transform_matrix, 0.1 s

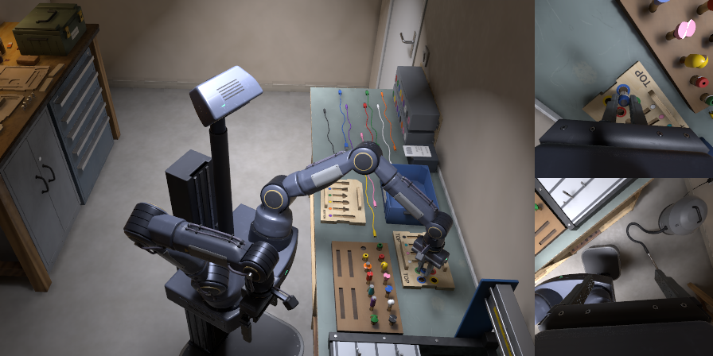R 312 -318 357, 0 0 -100, 0 -100 0, 110. L 591 292 73, 0 0 -100, -96 29 0, 20. Base. Camera 686 -892 1426, -39 64 -66, 85 52 0
right matrix: 1.000 0.000 -0.002 0.312 0.000 -1.000 0.001 -0.318 -0.002 -0.001 -1.000 0.357; gripper: 0.110
left matrix: -0.286 -0.958 -0.002 0.591 -0.958 0.286 -0.004 0.292 0.005 0.001 -1.000 0.073; gripper: 0.020
base: 0.000 0.000 0.000

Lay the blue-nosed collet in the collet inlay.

right matrix: 1.000 0.000 -0.001 0.312 0.000 -1.000 0.001 -0.318 -0.001 -0.001 -1.000 0.357
left matrix: -0.285 -0.958 -0.002 0.592 -0.958 0.285 -0.004 0.293 0.005 0.001 -1.000 0.065; gripper: 0.014
